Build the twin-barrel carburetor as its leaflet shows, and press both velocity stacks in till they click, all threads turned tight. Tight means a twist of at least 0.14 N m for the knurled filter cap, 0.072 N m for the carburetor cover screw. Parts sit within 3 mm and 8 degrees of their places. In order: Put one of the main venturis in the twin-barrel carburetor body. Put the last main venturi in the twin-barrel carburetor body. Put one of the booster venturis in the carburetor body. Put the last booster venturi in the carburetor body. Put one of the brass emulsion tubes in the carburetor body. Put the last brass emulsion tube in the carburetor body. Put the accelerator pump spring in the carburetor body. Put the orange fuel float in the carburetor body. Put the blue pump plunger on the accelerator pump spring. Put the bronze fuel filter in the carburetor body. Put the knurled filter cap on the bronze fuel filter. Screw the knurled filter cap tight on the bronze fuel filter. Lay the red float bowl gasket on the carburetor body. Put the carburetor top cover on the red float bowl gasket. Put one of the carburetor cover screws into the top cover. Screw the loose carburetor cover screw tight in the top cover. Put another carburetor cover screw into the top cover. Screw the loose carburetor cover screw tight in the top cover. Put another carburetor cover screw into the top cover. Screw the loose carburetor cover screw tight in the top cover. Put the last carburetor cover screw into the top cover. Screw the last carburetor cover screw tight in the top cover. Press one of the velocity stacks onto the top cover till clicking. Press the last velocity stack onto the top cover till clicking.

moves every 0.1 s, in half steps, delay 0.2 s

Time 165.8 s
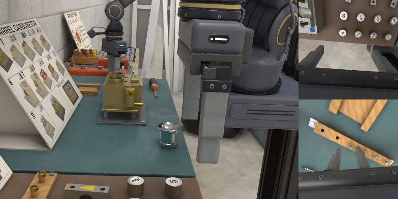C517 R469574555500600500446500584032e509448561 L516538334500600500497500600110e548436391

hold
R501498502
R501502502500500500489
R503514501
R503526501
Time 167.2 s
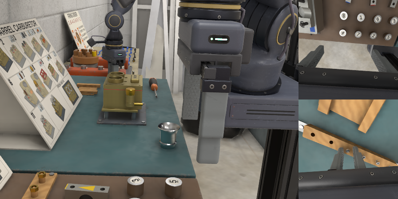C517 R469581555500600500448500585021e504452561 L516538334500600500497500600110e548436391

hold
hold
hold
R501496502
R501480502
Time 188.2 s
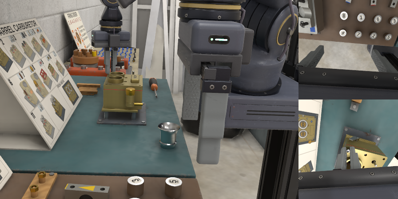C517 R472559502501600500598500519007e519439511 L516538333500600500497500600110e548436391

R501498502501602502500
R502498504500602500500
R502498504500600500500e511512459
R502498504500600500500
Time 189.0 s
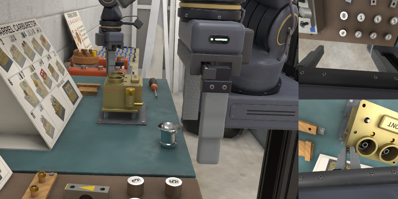C517 R472559502500600500533500406007e524443493 L516538333500600500497500600110e548436391

hold
hold
R501498502500500500510
R501498502500500500505
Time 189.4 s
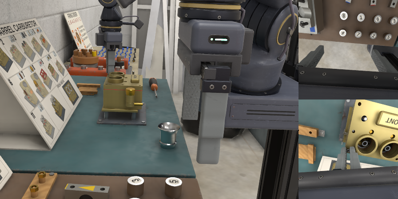C517 R472559502500600500532500405007e524443493 L516538333500600500497500600110e548436391

hold
hold
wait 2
R503494503
R503484503
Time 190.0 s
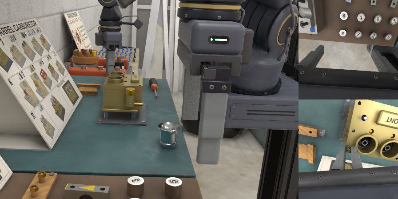C517 R472559502500600500532500405012e524443493 L516538333500600500497500600110e548436391

R503482503500476500500
R503490501500434500500
R501498502500408500500
R501500502500398500500
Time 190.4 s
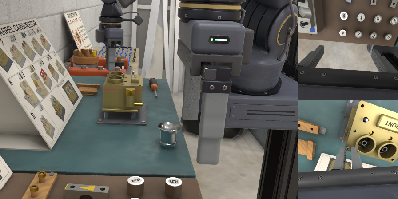C517 R472557502500600500552500415012e525441497 L516538333500600500497500600110e548436391

R502498504500400500500
R503498503500398500500
R503500501500398500500
R501500502499396498500
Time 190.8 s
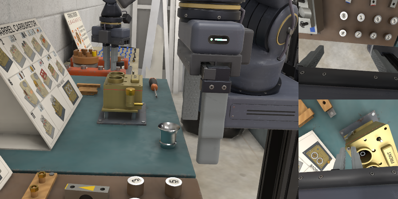C517 R472557502500600500597500476012e522438507 L516538333500600500497500600110e548436391

R501498502499398498500
R501498502500398500500
R503498501500400500500
R503500501500398500500
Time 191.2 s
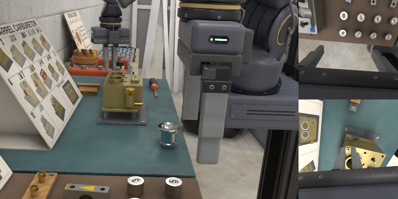C517 R472557502500600500585500552012e519437516 L516538333500600500497500600110e548436391

R501500502498400501500
R502498504500398500500
R503498503500400500500
R503498501500398500500
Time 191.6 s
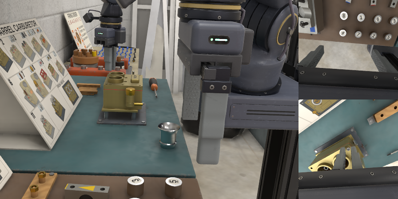C517 R472557502500600500523500597012e516437525 L516538333500600500497500600110e548436391

R503500501500398500500
R501500502500398500500
R501500502500398500500
R501498502500398500500
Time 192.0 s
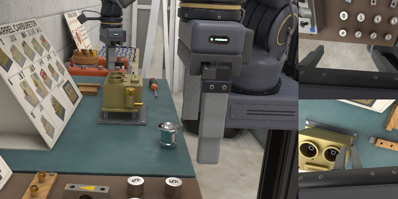C517 R472557502500600500448500585012e513439533 L516538333500600500497500600110e548436391

R503498501500400500500
R503498501500398500500
R503500503500398500500
R502500504500398500500
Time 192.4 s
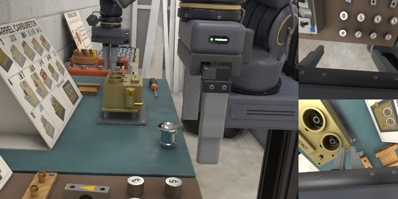C517 R472556502500600500403500524012e511441540 L516538333500600500497500600110e548436391

R501500502500400500500
R503498501500398500500
R503498501500398500500
R503500501500400500500
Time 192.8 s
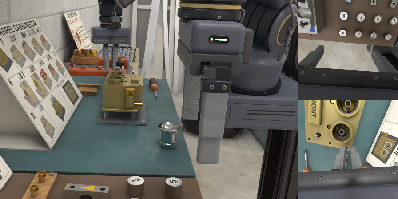C517 R472556502500600500415500448012e508444547 L516538333500600500497500600110e548436391

R501500502500396500500
R501500502500398500500
R501500502498396501500
R503498501498398501500
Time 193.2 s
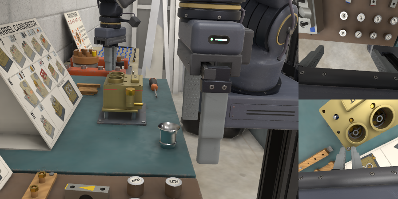C517 R472557502500600500476500403012e505448552 L516538333500600500497500600110e548436391

R503498501500398500500
R503500501500398500500
R501504502500422500500
R502508504500464500500
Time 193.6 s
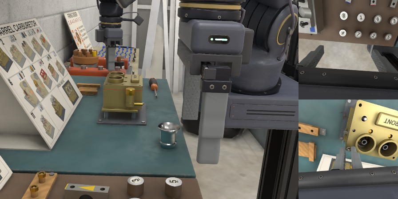C517 R472557502500600500552500415012e503452558 L516538333500600500497500600110e548436391

R503512501
R502510499
R503506501
R503502501
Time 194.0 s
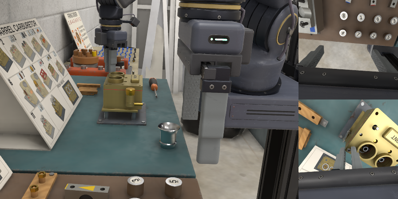C517 R472559502500600500565500424012e502454558 L516538333500600500497500600110e548436391

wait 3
R503500501500500500488
hold
hold
R502498504
hold
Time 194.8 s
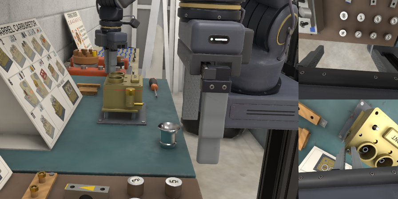C517 R472559502500600500565500424012e501454558 L516538333500600500497500600110e548436391

hold
R501498502500524500500
R501498502500566500500
R501498502500594500500
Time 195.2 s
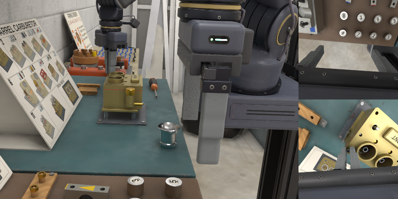C517 R472559502500600500563500423007e502454558 L516538333500600500497500600110e548436391

R501498502501600502500
R501498502501602502500
R501498502500602500500
R501498502500602500500
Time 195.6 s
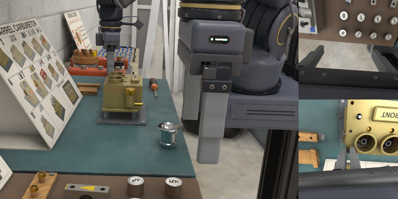C517 R472559502500600500499500400007e504450552 L516538333500600500497500600110e548436391

R501498502500600500500
R501498502501602502500
R501498502501604502500
R501498502500604500500
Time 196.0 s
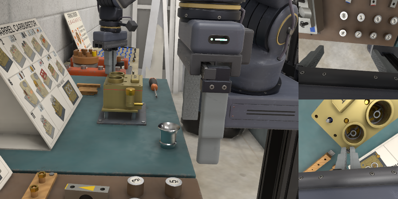C517 R472559502500600500429500429007e506446547 L516538333500600500497500600110e548436391

R501498502500602500500
R501498502500600500500
R501498502500600500500
R501498502500604500500
